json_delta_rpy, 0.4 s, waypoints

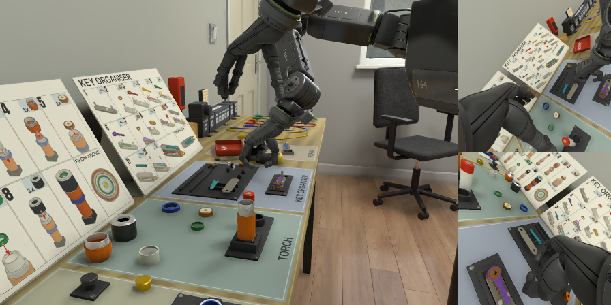R 487 -100 39, -1 0 -100, 100 -3 -1, 12, tips 14 22 91, 15 57 92, 6 37 62, -8 34 55, -18 33 50. L 540 94 242, 0 0 -100, -72 70 0, 81, tips 13 10 103, 18 -89 104, 3 -90 105, -11 -90 102, -24 -88 86. Base. Camera 661 693 307, -12 -95 -27, -99 13 -1

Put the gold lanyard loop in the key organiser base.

{"right": {"position": {"x": 46.6, "y": -72.1, "z": -0.8}, "rotation": {"roll": 0.3, "pitch": -0.2, "yaw": 32.5}, "thumb": {"thumb_x": 0.1, "thumb_y": 0.6, "thumb_z": 0.0}, "index": {"index_x": 0.0, "index_y": 0.1, "index_z": 0.0}, "middle": {"middle_x": 0.0, "middle_y": 0.0, "middle_z": 0.1}, "little": {"little_x": 0.2, "little_y": -0.1, "little_z": -0.1}}, "left": {"position": {"x": 0.0, "y": -1.2, "z": 0.3}, "rotation": {"roll": 0.1, "pitch": 0.0, "yaw": 0.0}}}
